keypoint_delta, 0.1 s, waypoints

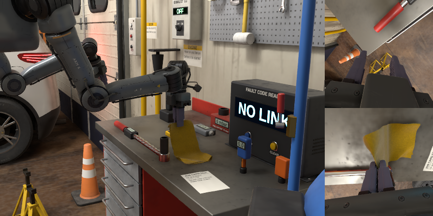R 63 364 1340, 3 100 -4, 59 -5 -80, 7. L -288 278 1668, 17 93 33, -41 37 -84, 50. Base. Camera 493, 0 22 98, 100 0 0

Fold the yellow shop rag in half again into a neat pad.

R500500500504500494495501505 L500501500499500500499500500 B500500500
